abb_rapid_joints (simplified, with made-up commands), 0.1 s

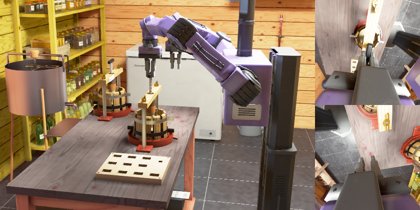R joints 146 80 66 128 -9 -140 21, 342 -304 301, 0 0 -100, 99 -11 0, 21. L joints 132 -1 70 75 -12 -102 3, 440 -92 306, 0 -2 -100, -100 9 0, 14. Torso joints 698. Base. Camera 230 1738 712, 9 -95 -28, -100 -10 0
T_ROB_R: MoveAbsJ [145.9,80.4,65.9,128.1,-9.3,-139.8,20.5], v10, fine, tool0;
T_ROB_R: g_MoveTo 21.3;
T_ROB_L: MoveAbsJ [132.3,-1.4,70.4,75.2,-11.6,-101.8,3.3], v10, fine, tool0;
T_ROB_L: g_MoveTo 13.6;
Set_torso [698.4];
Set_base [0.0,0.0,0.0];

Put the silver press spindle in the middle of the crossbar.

T_ROB_R: MoveAbsJ [145.9,80.5,65.9,128.1,-9.3,-139.8,20.5], v10, fine, tool0;
T_ROB_L: MoveAbsJ [126.9,-0.2,76.6,74.4,-15.6,-107.4,-19.5], v300, fine, tool0;
T_ROB_L: g_MoveTo 0.0;
